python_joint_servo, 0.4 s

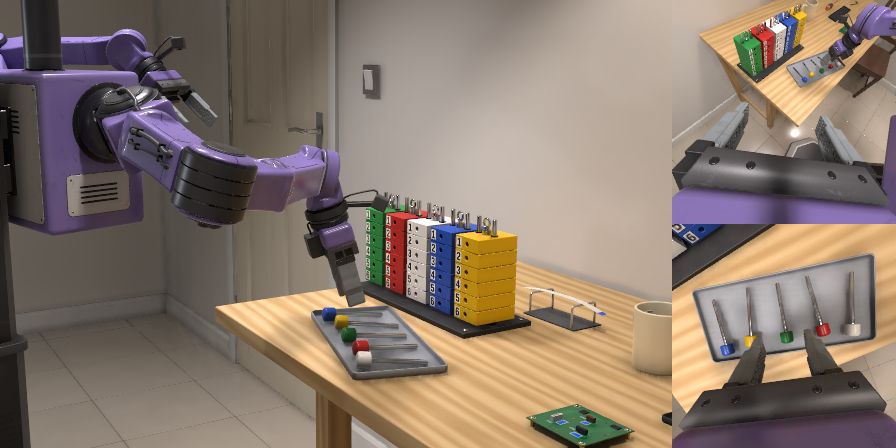R joints 114 111 53 138 -93 -94 -89, 355 -412 90, 24 -14 -96, -52 -86 0, 54. L joints 136 66 67 137 104 48 -15, 389 55 342, 28 -70 -66, -93 -36 -2, 94. Torso joints 754. Camera -651 -1411 484, 68 70 -19, 72 -70 0
right.servo_j([1.988, 1.935, 0.918, 2.403, -1.616, -1.639, -1.549])
right.gripper.move(0.054)
left.servo_j([2.370, 1.147, 1.162, 2.391, 1.819, 0.841, -0.261])
left.gripper.move(0.094)
torso.move(0.754)

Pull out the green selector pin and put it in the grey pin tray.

right.servo_j([2.037, 1.873, 1.062, 2.343, -1.352, -1.808, -1.529])
